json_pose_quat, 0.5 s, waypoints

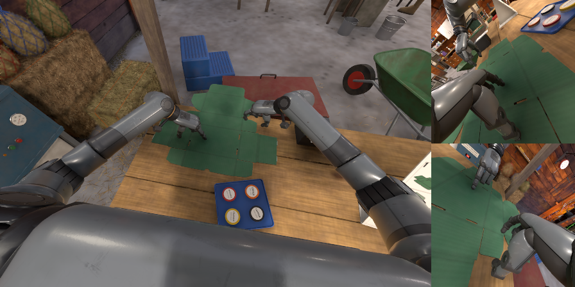R 616 -94 40, 10 8 -99, 37 92 11, 41, tips 17 7 118, 27 87 122, 6 44 75, -13 41 67. L 510 173 15, 1 -2 -100, -17 99 -2, 69, tips 18 14 121, 29 -101 125, 6 -44 75, -13 -40 67. Base. Head 9 59. Camera 115 9 635, 51 8 -86, 15 -99 0
{"right": {"position": [0.616, -0.094, 0.040], "rotation": [0.044, 0.189, 0.980, 0.050], "gripper": 0.041, "thumb": [0.017, 0.007, 0.118], "index": [0.027, 0.087, 0.122], "middle": [0.006, 0.044, 0.075], "ring": [-0.013, 0.041, 0.067]}, "left": {"position": [0.510, 0.173, 0.015], "rotation": [0.003, -0.085, 0.996, -0.010], "gripper": 0.069, "thumb": [0.018, 0.014, 0.121], "index": [0.029, -0.101, 0.125], "middle": [0.006, -0.044, 0.075], "ring": [-0.013, -0.040, 0.067]}, "base": [0.000, 0.000, 0.000], "head": [0.153, 1.030]}

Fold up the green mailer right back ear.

{"right": {"position": [0.617, -0.094, 0.022], "rotation": [0.041, 0.195, 0.979, 0.047], "gripper": 0.029, "thumb": [0.017, 0.018, 0.111], "index": [0.027, 0.076, 0.114], "middle": [0.006, 0.044, 0.073], "ring": [-0.013, 0.041, 0.066]}, "left": {"position": [0.506, 0.175, 0.003], "rotation": [-0.003, -0.086, 0.996, -0.011], "gripper": 0.055, "thumb": [0.020, 0.008, 0.123], "index": [0.028, -0.090, 0.127], "middle": [0.006, -0.043, 0.075]}}
